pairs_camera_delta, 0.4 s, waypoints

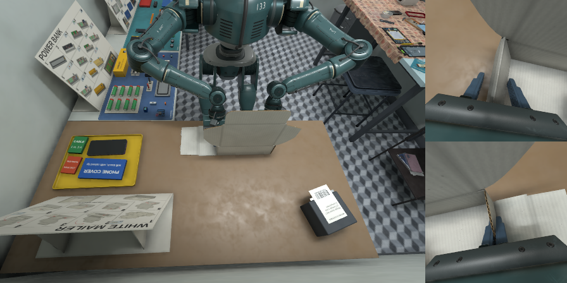R 16 8 821, -1 86 50, -100 3 -6, 2. L 239 -18 833, -4 88 47, -100 -1 -7, 52. Base. Camera 726, 4 -51 -86

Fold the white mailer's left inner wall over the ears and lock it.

R: position x=-1 y=+3 z=+8 rotation rx=-0.5 ry=-0.2 rz=+0.1 grip=-2 | L: position x=+4 y=+3 z=+0 rotation rx=-0.4 ry=+0.3 rz=-0.9 grip=-51 | base forward=+0 left=+0 turn_left=+0.0
